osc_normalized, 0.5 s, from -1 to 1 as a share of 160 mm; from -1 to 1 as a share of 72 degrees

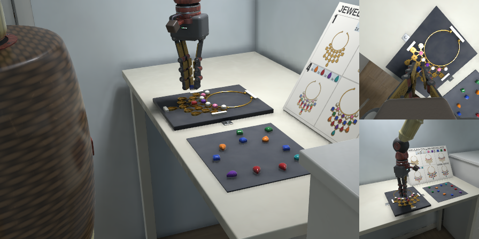R 587 373 855, 0 -1 -100, 58 -81 1, 14. Camera 57 -674 1246, 39 83 -39, 90 -44 -6

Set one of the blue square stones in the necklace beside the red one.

[0.000, 0.028, -0.033, 0.000, 0.000, 0.000, 0.99]
